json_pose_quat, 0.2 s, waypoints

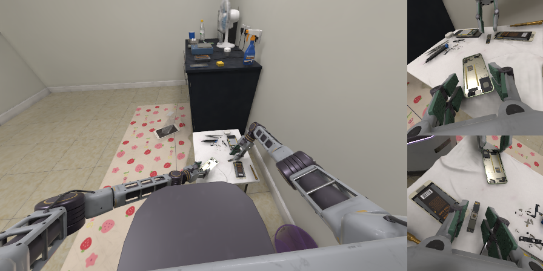R 645 -284 45, -17 53 -83, 95 31 0, 39. L 575 -56 33, 55 -67 -50, -78 -63 -1, 66. Camera 91 -25 794, 72 -6 -69, -10 -100 -2
{"right": {"position": [0.645, -0.284, 0.045], "rotation": [0.233, -0.564, -0.774, -0.170], "gripper": 0.039}, "left": {"position": [0.575, -0.056, 0.033], "rotation": [0.210, 0.782, -0.374, 0.452], "gripper": 0.066}}

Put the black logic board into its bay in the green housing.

{"right": {"rotation": [0.233, -0.565, -0.773, -0.171]}, "left": {"position": [0.574, -0.056, 0.033], "rotation": [0.207, 0.783, -0.374, 0.452], "gripper": 0.061}}
